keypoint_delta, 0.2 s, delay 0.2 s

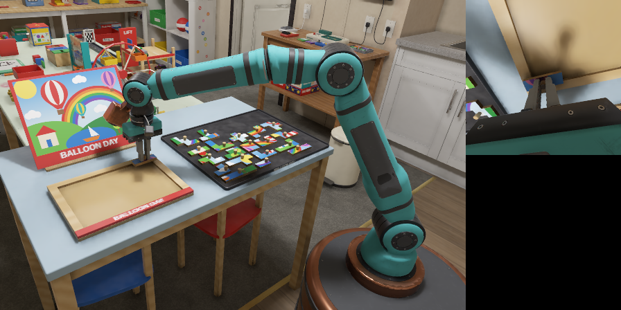R -249 600 994, -2 100 2, -78 0 -63, 11. Camera 1422, 3 50 86, 100 -6 0

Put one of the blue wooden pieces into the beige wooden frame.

R500497496492499495508499507
